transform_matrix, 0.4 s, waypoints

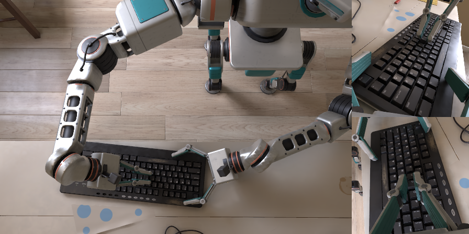R 699 -473 41, 7 70 -71, 100 -10 0, 14. L 702 -367 23, 24 -90 -37, -97 -25 0, 141. Camera 749 -370 1047, -24 -1 -97, -1 100 -1
right matrix: 0.071 0.995 0.070 0.699 0.705 -0.100 0.702 -0.473 0.706 -0.001 -0.709 0.041; gripper: 0.014
left matrix: 0.092 -0.967 0.237 0.702 -0.360 -0.255 -0.897 -0.367 0.928 -0.003 -0.372 0.023; gripper: 0.141

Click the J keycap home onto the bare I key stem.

right matrix: 0.077 0.995 0.065 0.701 0.705 -0.100 0.702 -0.474 0.705 -0.009 -0.709 0.034; gripper: 0.030
left matrix: 0.111 -0.961 0.254 0.708 -0.391 -0.277 -0.878 -0.365 0.914 -0.003 -0.406 -0.005; gripper: 0.139
